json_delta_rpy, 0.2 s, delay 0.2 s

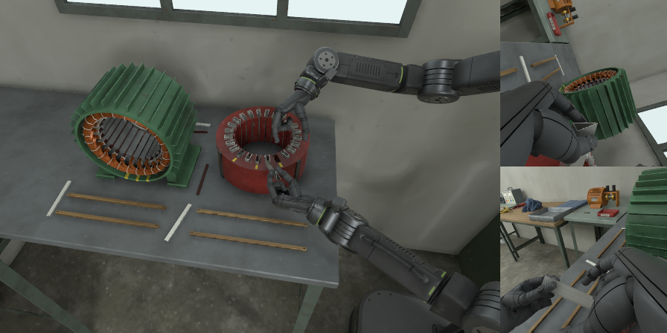R 578 -148 208, -29 70 -65, 92 38 0, 38, tips 13 4 105, 13 72 105, 5 37 62, -8 34 55, -18 33 50. L 592 -62 172, 58 -75 32, -81 -53 25, 0, tips 13 -33 103, 14 -48 103, 6 -36 55, -8 -34 50, -17 -34 44. Base. Camera 510 427 742, 19 -64 -75, -96 -28 0

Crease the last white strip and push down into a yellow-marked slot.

{"right": {"position": {"x": -4.1, "y": -31.6, "z": 5.0}, "rotation": {"roll": 3.7, "pitch": -2.6, "yaw": -4.9}, "grip": 0.49, "index": {"index_x": -1.0, "index_y": -0.1, "index_z": -0.1}}, "left": {"position": {"x": 0.0, "y": 0.8, "z": 5.3}, "rotation": {"roll": 1.0, "pitch": -2.3, "yaw": -2.1}, "index": {"index_x": -0.2, "index_y": 1.3, "index_z": 0.5}}}
